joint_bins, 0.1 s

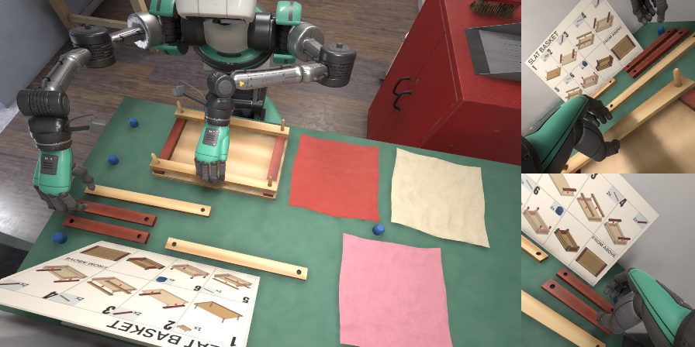R joints 136 27 -91 47 84 -75 23, 795 -232 921, -1 0 -100, 100 -4 -1, 34, tips 15 23 124, 21 71 125, 4 71 125, -12 72 121, -28 74 109. L joints 136 29 -90 91 76 -77 54, 666 35 881, 3 1 -100, -99 16 -3, 39, tips 15 -20 124, 21 -74 126, 4 -74 125, -13 -74 122, -28 -76 109. Torso joints 41. Base. Camera 1012 198 1511, -48 -4 -88, -10 99 1

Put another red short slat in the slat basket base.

128 128 128 128 128 128 128 90 128 128 128 128 128 128 128 128 128 128 128 128 128 128 128 133 126 128 123 133 126 124 102 128 128 128 128 128 128 128 128 128 128 128 128 128 128 128 128 128 128 128
